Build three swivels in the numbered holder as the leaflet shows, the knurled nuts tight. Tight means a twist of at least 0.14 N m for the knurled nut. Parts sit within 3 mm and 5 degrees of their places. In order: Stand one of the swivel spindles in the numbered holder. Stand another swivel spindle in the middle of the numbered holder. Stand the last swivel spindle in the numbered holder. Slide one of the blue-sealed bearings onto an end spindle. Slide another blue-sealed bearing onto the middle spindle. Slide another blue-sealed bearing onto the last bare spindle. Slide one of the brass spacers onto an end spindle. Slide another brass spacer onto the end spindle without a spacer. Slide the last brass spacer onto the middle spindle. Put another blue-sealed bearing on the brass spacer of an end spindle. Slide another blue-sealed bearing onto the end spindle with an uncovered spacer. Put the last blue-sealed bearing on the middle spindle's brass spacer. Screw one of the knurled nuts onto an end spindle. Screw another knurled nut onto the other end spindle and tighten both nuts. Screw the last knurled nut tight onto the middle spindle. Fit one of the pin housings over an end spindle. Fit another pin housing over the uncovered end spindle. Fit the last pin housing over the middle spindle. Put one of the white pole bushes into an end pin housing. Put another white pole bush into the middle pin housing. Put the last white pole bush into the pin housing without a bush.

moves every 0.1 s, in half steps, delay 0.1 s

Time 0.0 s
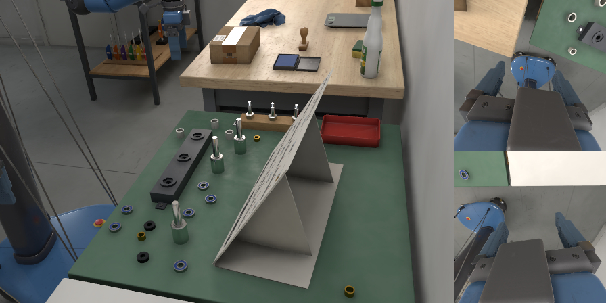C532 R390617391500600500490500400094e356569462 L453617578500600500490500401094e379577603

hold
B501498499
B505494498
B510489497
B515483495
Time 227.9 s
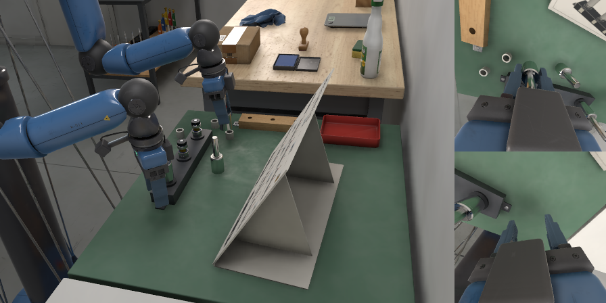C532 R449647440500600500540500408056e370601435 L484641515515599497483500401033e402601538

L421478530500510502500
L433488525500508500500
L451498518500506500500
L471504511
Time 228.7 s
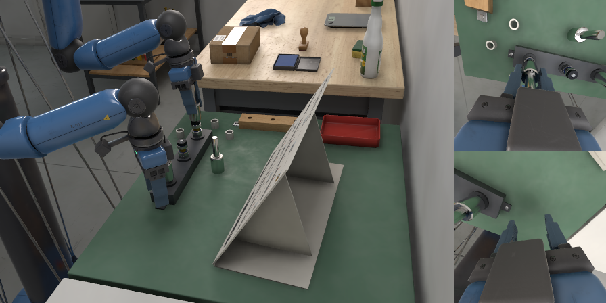C532 R449646440500600500540500408056e370601435 L466638522515599496476500403033e382600543

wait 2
L500500500
L500504500
L500508498
L500508498
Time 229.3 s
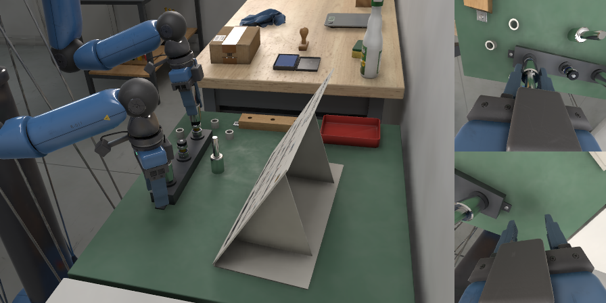C532 R449646440500600500540500408056e370601435 L466638522515599496476500403033e382600543

L500508500
L500510502
L498510500
L498508500
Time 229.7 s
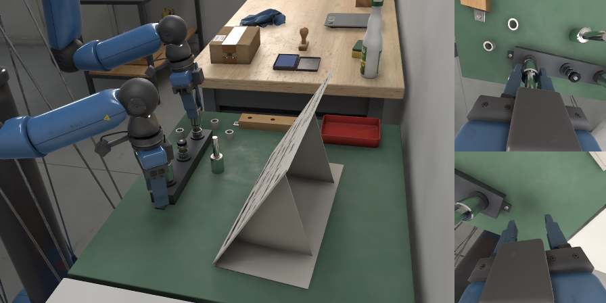C532 R449646440500600500540500408056e370601435 L466641522515599496476500403033e382600543

L500508500
L500508500
L500508500
L498508500
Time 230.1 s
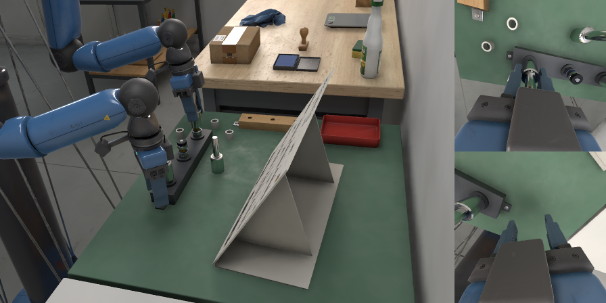C532 R449646440500600500540500408056e370601435 L466643522515599496476500403033e381600543

L498508500
L500508500
L500508500
L500508500
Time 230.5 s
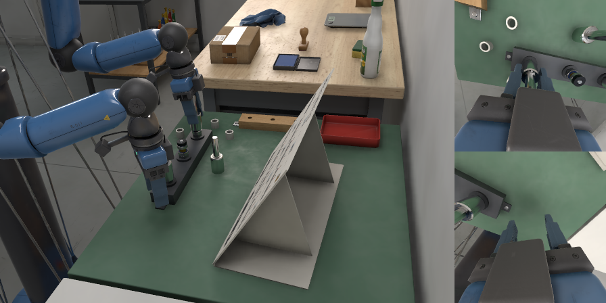C532 R449646440500600500540500408056e370601435 L466645522515599496476500403033e381600543

L500510500
L500508500
L500508500500500500510
L500510500
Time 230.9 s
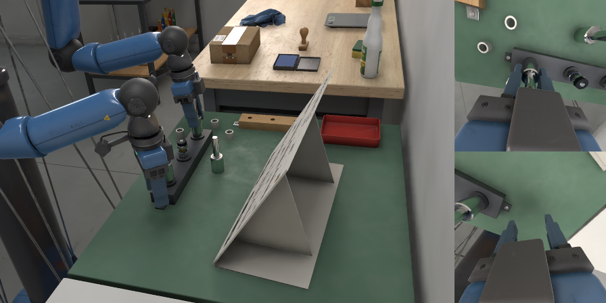C532 R449646440500600500540500408056e370601435 L466648522515599496476500403033e380600544

L498508500
hold
hold
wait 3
R512490509 L500480500500500500503
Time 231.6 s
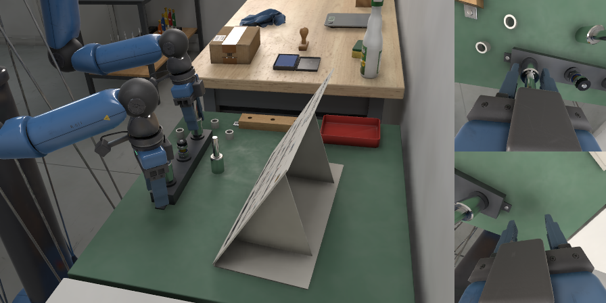C532 R449646440500600500540500408056e370601435 L466649522515599496476500403043e380600544

R527482521502498498500 L500458500
R548480538502498496500 L502434500
R568480551502498494500 L502418500
R577480564504498494500 L506428502500496500500
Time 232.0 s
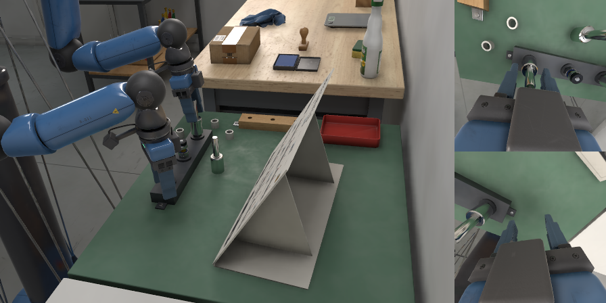C532 R453644443501600501540500408056e376601435 L466643522515599496476500403046e381600543

R577482572504498494500 L516450505500492498500
R566484581502496494500 L538484510500486496500
R554482589502496492500 L553512516500478494500
R540484596504498492500 L551534530498474494500
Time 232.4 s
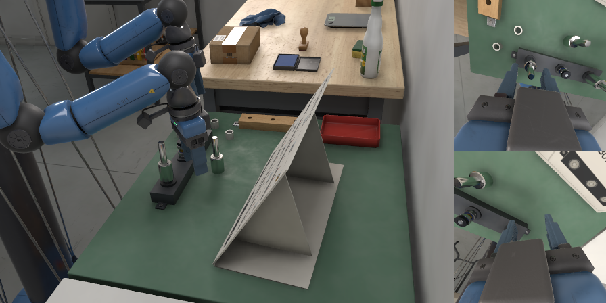C532 R471640460506600503542500409056e392599440 L470630523517599497482500402046e388601542

R530484599504498492500 L538544546498472492500
R520488593504496494500 L521552563500468490500
R514494579504498494500 L507558574502466490500
R509504556 L497560576502466490500
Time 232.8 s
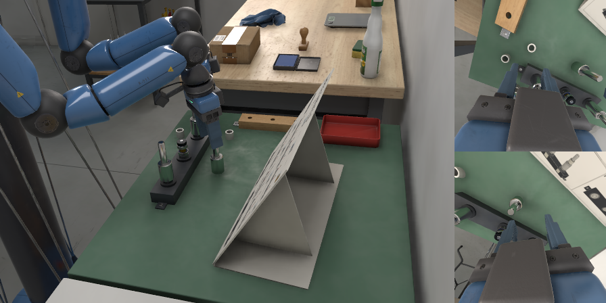C532 R479637481511599505544500410056e400595448 L479639533522597501504500400046e388601540

R504510534502498496500 L495556570502468490500
R501508514 L494548550502474492500
R502502502 L495536528502484496500
L497518512500492498500
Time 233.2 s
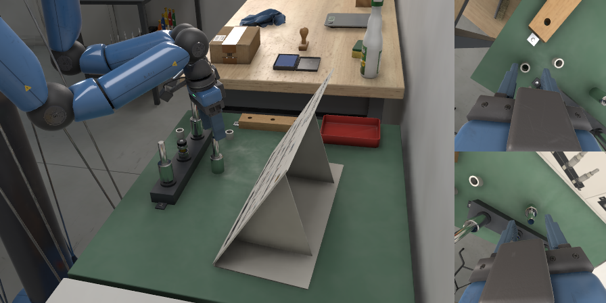C532 R480638490514599506545500411056e402594451 L478651547527596507526500404046e383600539

hold
L500500500
hold
hold
hold
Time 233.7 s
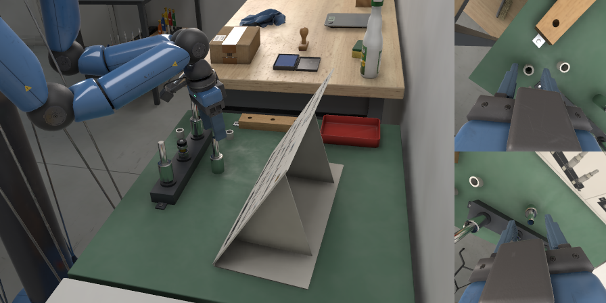C532 R480638490514599507545500411056e402594451 L478654548528596508530500405046e382600539

R500516500
R500536500
R500558500
R500572500
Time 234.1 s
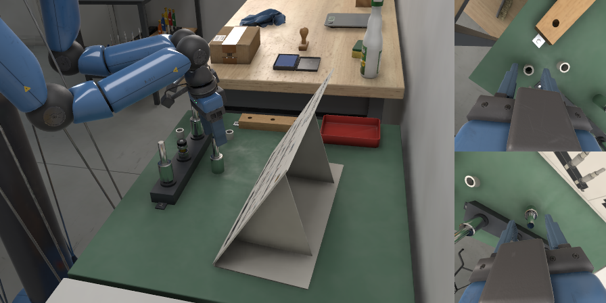C532 R480643490514599507545500411056e402594450 L478654548528596508530500405046e382600539

R498570500
R498558500500500500460
R500540500500500500460
R500524500500500500460
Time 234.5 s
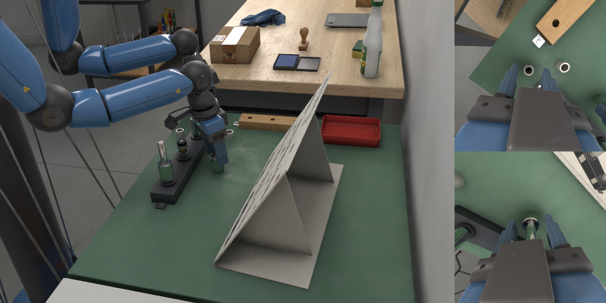C532 R480658490513599506545500411056e401595450 L478654548528596508530500405046e382600539

R500510500500500500460
R500502500500500500464
hold
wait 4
R500486500
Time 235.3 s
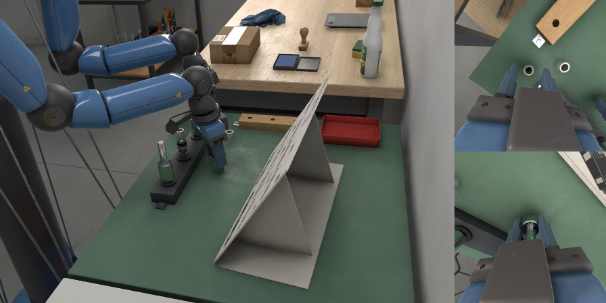C532 R480660490513599506545500411033e402595450 L478654548528596508530500405046e382600539

R498468500500498500500
R492442504500494500500
R480422505500492500500
R463418510500492500500
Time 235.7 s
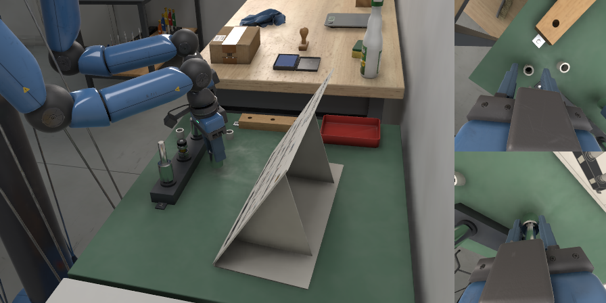C532 R480653490513599507547500412033e401595450 L478654548528596508530500405046e382600539

R447424516500490500500
R433438517500490500500
R429454519500492500500
R441478515500492502500
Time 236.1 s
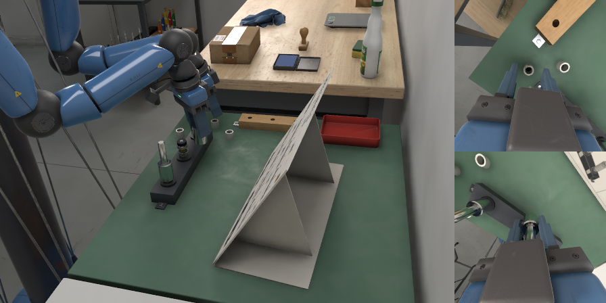C532 R469637493513599508553500415033e394597449 L478654548528596508530500405046e382600539

R455498512500494502500
R474512507
R488518503500498500500
R496512502
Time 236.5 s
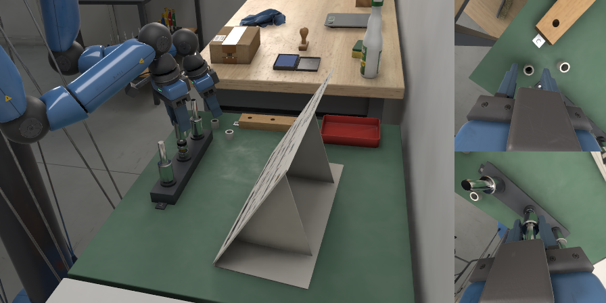C532 R459636496512599508556500417033e388599447 L478654548528596508530500405046e382600539

hold
hold
hold
R498502500
R498506500
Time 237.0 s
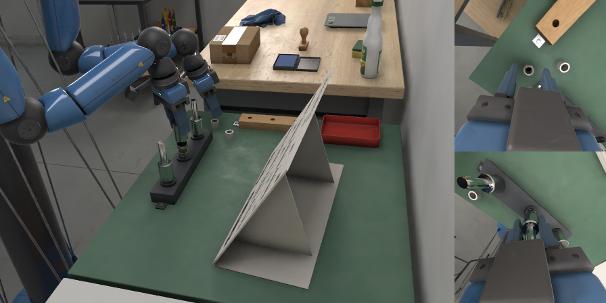C532 R458637496512599508557500418033e388599447 L478654548528596508530500405046e382600539

R500508500
R500508500
R500508500
R500508500
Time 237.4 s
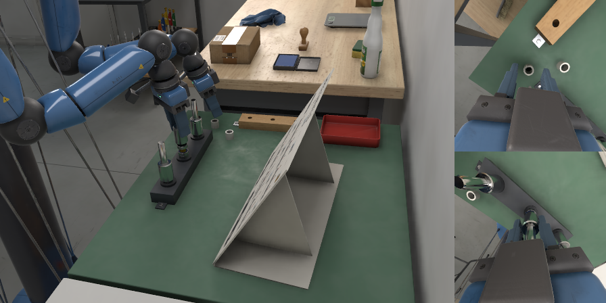C532 R458639496512599508557500418033e387599446 L478654548528596508530500405046e382600539

R500508500
R498508500
R498508500
R500508500
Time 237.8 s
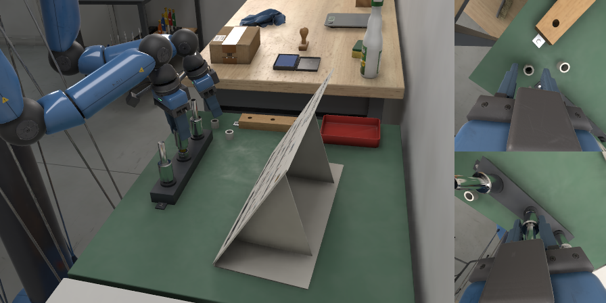C532 R458642496512599508557500418033e387599446 L478654548528596508530500405046e382600539

R500508500
R500508500
R500508500
R500508500
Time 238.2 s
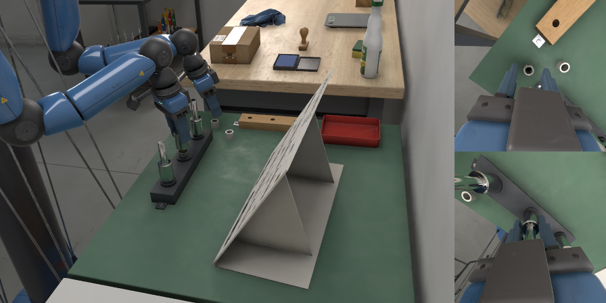C532 R458644496512599508557500418033e386599446 L478654548528596508530500405046e382600539

R500508500
R500508500
R498508500
R498510500
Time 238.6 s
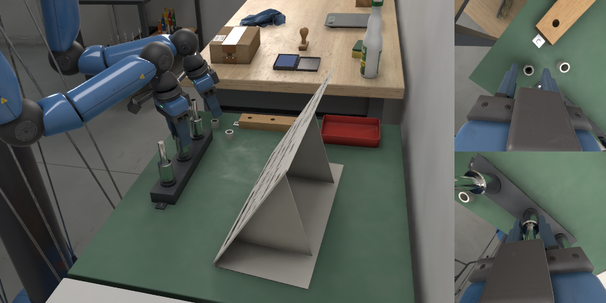C532 R458646496512599508557500418033e386599446 L478654548528596508530500405046e382600539

R500510500500500500510
R500510500
R500506500
hold
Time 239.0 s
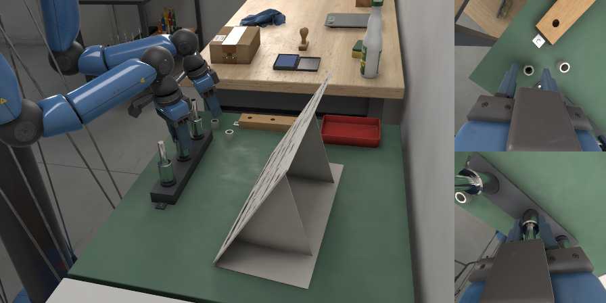C532 R458649496512599508557500418033e386599445 L478654548528596508530500405046e382600539

hold
hold
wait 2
R500482500500500500503
R500462500
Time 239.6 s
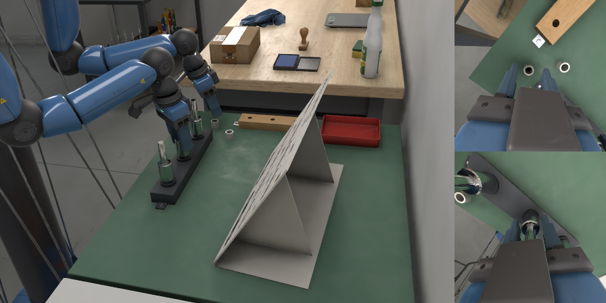C532 R458649496512599508557500418043e386599445 L478654548528596508530500405046e382600539

R500438500
R500422500
R500426496
R503444486500500502500
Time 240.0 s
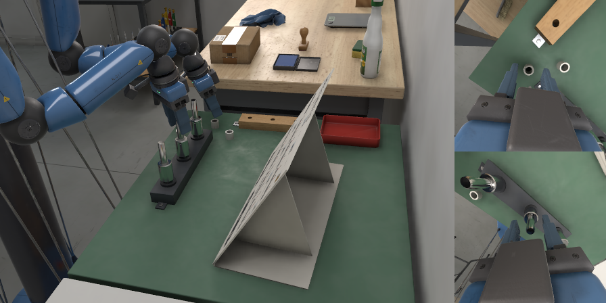C532 R458636496513599509557500418046e388599447 L478654548528596508530500405046e382600539

R508468464498500504500
R513488441498500504500
R518504421498500504500
R518512407496500506500 L500502500
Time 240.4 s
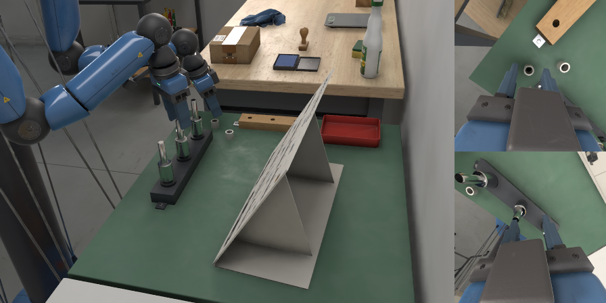C532 R460628486510599508557501418046e389599446 L478654549528596508530500405046e382600539

R509516400496500506500 L498514500
R497516400496500506500 L498526500
R482516403494500506500 L498538500
R470518407494500504500 L500542500502500500460
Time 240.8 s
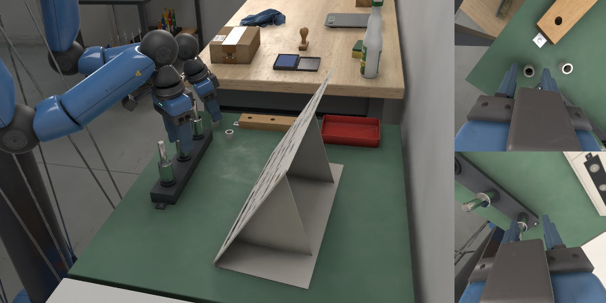C532 R461632464506600505557501418046e387600440 L478658548528596508530500405046e382600538

R460522410496500504500 L500534500502500498460
R454528416496500506500 L500520500500500498460
R459538432494500506500 L498508500
R470544453496500504500 L500502500500500500460
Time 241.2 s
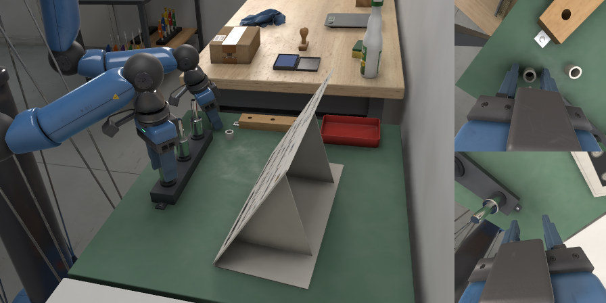C532 R454636447502600503557501418046e377601436 L478664548529595509530500405044e382600539

R483544471496500504500 L500500500500500500470
R493538486
R496522496
hold
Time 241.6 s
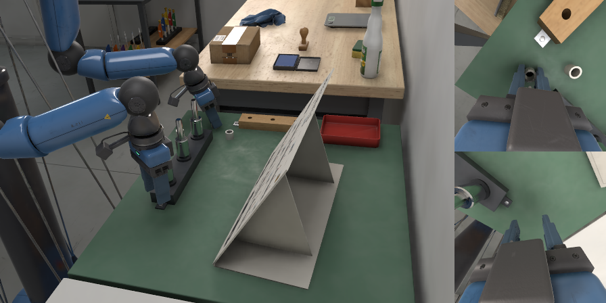C532 R449645440500600500557500418046e371601435 L478664548529595509530500405023e382600539

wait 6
L500502502
R500500500
L500502500
hold
hold
L500486500
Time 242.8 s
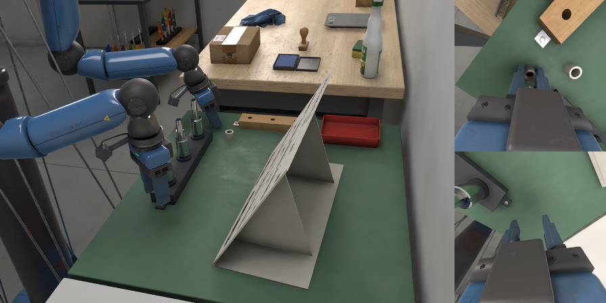C532 R449646440500600500557500418046e371601435 L478664548529595509530500405023e382600539

L500466500
L500438498500498500500
L496416494
L493404488500498502500
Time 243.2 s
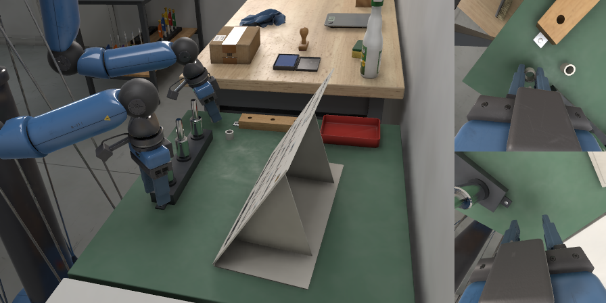C532 R449646440500600500557500418046e371601435 L478657548529595509530500405023e381600539

L491402480500498502500
L487410469500496500500
L482422457
L475440443
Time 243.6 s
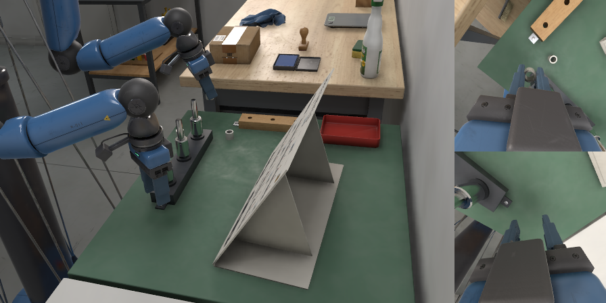C532 R449646440500600500557500418046e371601435 L476636544529595510532500405023e382600540

L471458433500498502500
L469476429
L471488433
L478500449
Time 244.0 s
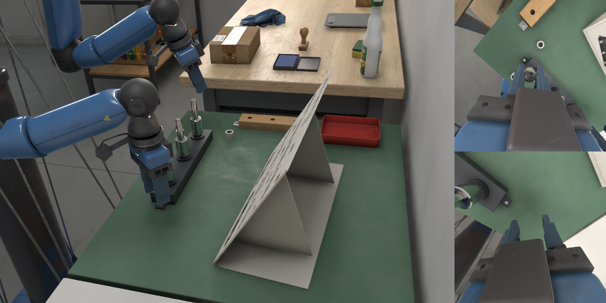C532 R449646440500600500557500418046e371601435 L470626530528595511534501406023e382600543

L485508469498498500500
L493508486
hold
hold
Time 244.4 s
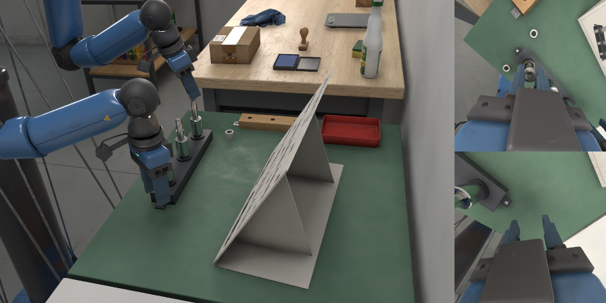C532 R449646440500600500557500418046e371601435 L466626523528595511535500406023e382600546

hold
L500502498
L500506498
L500510500
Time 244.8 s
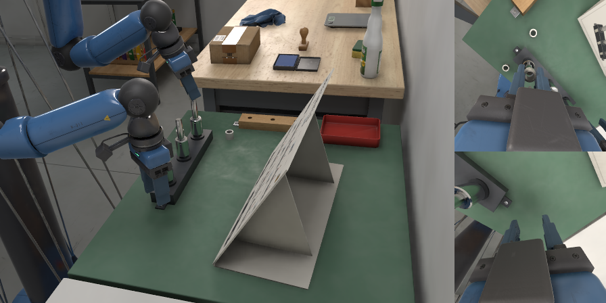C532 R449646440500600500557500418046e371601435 L466627522528595510535500406023e382600546

L498510500
L498510500
L500510500
L500510500
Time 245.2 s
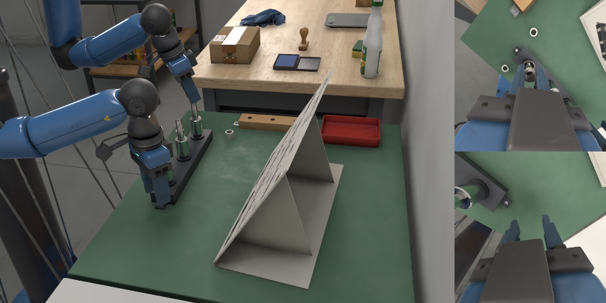C532 R449646440500600500557500418046e371601435 L466629522528595510535500406023e381600546

L500510500
L500510500
L500510500
L500510500
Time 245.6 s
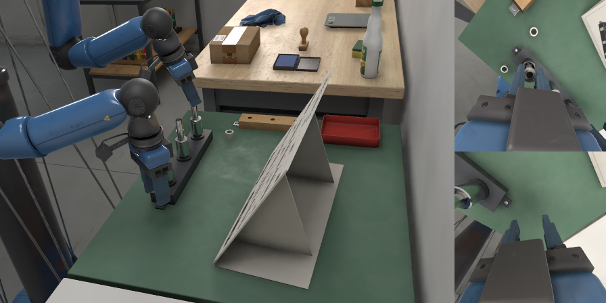C532 R449646440500600500557500418046e371601435 L466632522528595510535500406023e380599547

L500510500
L498510500
L498508500
L500508500
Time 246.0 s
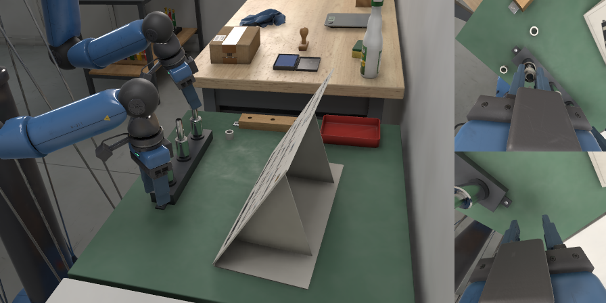C532 R449646440500600500557500418046e371601435 L466634522528595510535500406023e379599547

L500510500
L500510500
L500510500
L500510500
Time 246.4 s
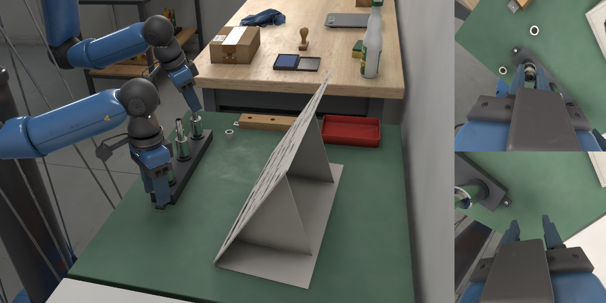C532 R449646440500600500557500418046e371601435 L466636522528595510535500406023e379599547

L500510500
L500510500
L500510500
L500510500
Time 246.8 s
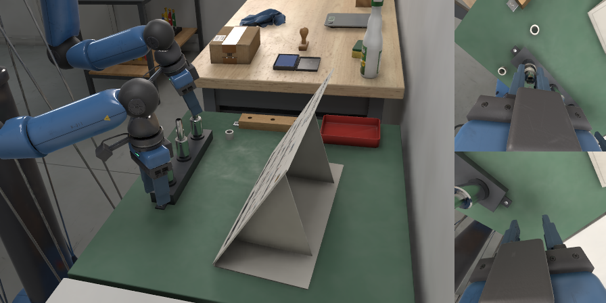C532 R449646440500600500557500418046e371601435 L466639522528595510535500406023e378599547

L500510500
L500508500500500500510
L498508500
L498508500
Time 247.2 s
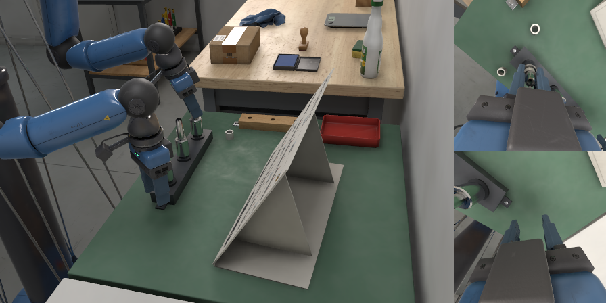C532 R449646440500600500557500418046e371601435 L466641522528595510535500406023e378599548

L500504500
hold
hold
hold
hold
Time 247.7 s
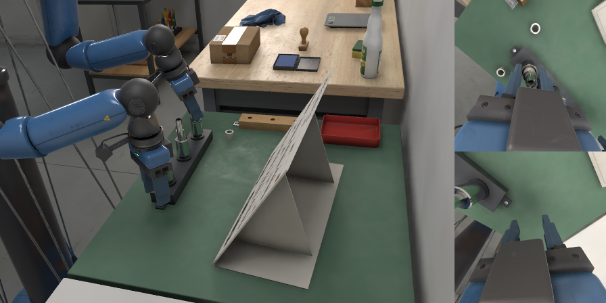C532 R449646440500600500557500418046e371601435 L466642522528595510535500406033e378599548

hold
L500482500500500500513
L500462500
L498448500
L494444500500502500500
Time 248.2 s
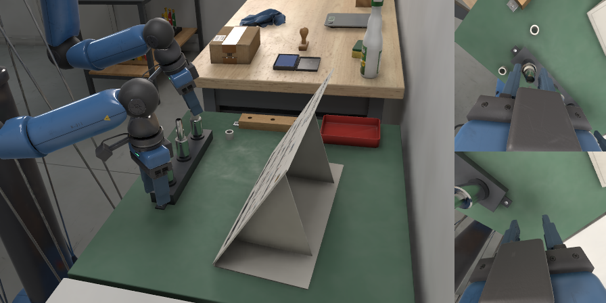C532 R449646440500600500557500418046e371601435 L466636522528595510534500406044e378599547

L478466499500508500500
L460500500500516500500
L446530506500522500500
L441550511500524500500
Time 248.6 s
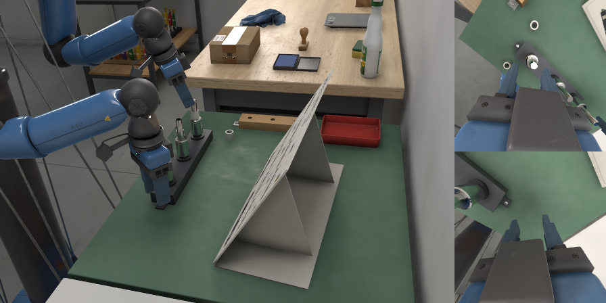C532 R449646440500600500557500418046e371601435 L462631522529595508528500404046e375598549

L455560528500524500500
L472562545500526500500
L490558554500524500500
L502554552500522500500
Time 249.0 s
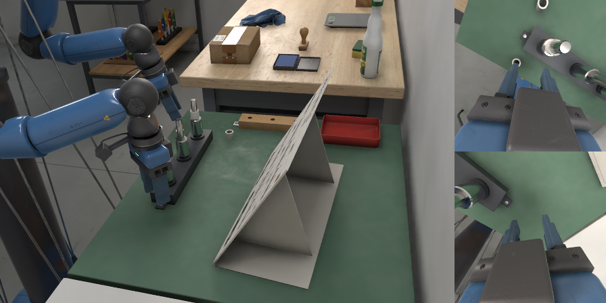C532 R449646440500600500557500418046e371601435 L452645530530595502507500400046e359592552

L504544538500518500500
L501532520502512500500
L500516508502506500500
hold
